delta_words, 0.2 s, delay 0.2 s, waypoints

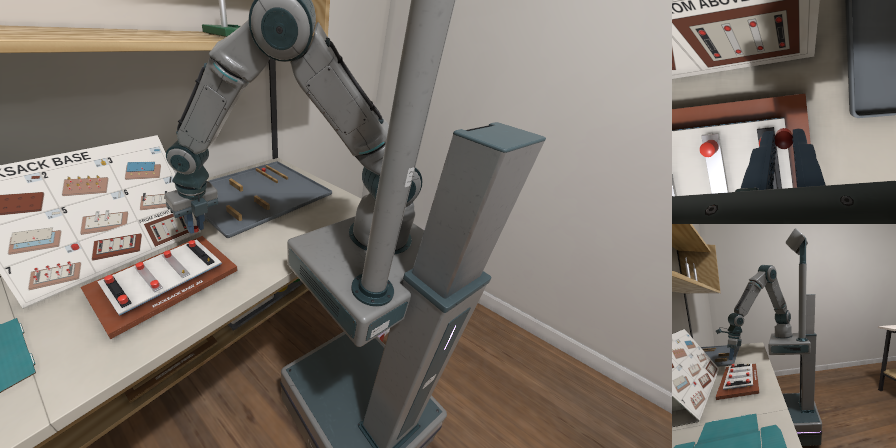R -340 503 682, -15 98 14, 69 0 72, 16. Base. Camera 593, 5 56 83, 100 -8 0

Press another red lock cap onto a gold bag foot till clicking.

R right 11 up 7 near 111 tipaway 0 close 16 B500500500
